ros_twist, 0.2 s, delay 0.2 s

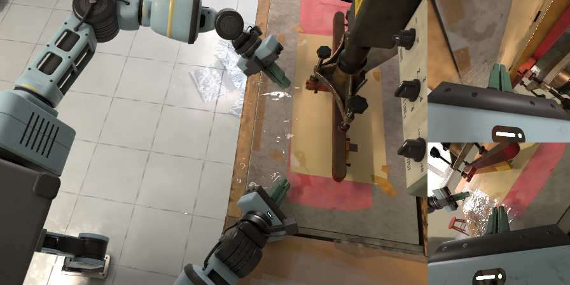R 680 281 779, 39 85 -35, 70 -52 -49, 2. L 660 560 781, 75 -33 -57, 61 0 80, 2. Camera 590 -26 1599, -9 43 -90, 99 16 -2

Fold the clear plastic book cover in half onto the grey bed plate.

right_twist: {linear: {x: -0.019, y: -0.003, z: -0.001}, angular: {x: 0.00, y: 0.00, z: 0.00}}
right_gripper: {position: 0.022}
left_twist: {linear: {x: -0.014, y: -0.002, z: -0.001}, angular: {x: 0.00, y: 0.00, z: 0.00}}
left_gripper: {position: 0.022}
